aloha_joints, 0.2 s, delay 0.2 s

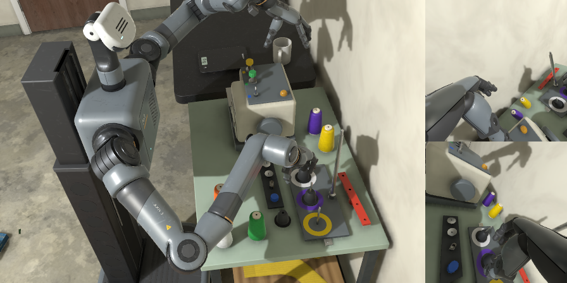R joints 40 50 -39 118 62 -69 10, 551 -72 129, 0 0 -100, 62 79 0, 52, tips 17 13 124, 27 80 125, 6 81 124, -16 81 121. L joints 69 76 -29 121 80 -98 57, 538 210 405, 0 0 -100, -100 0 0, 96, tips 17 13 122, 29 -106 123, 6 -107 125, -18 -107 121. Torso joints 564. Camera 430 -995 1184, -9 71 -70, 100 4 -8
[1.209, 1.329, -0.511, 2.112, 1.389, -1.713, 0.987, 1.00, 0.017, 0.013, 0.122, 0.029, -0.106, 0.123, 0.006, -0.107, 0.125, -0.018, -0.107, 0.121, 0.706, 0.881, -0.682, 2.066, 1.082, -1.212, 0.168, 0.54, 0.017, 0.013, 0.124, 0.027, 0.080, 0.125, 0.006, 0.081, 0.124, -0.016, 0.081, 0.121, 0.564]

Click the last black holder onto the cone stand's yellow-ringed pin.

[1.209, 1.328, -0.512, 2.111, 1.387, -1.713, 0.987, 1.00, 0.017, 0.013, 0.122, 0.029, -0.106, 0.123, 0.006, -0.107, 0.125, -0.018, -0.107, 0.121, 0.559, 0.972, -0.653, 2.299, 0.846, -1.291, 0.556, 0.54, 0.016, 0.012, 0.123, 0.027, 0.081, 0.124, 0.006, 0.081, 0.124, -0.016, 0.081, 0.121, 0.564]
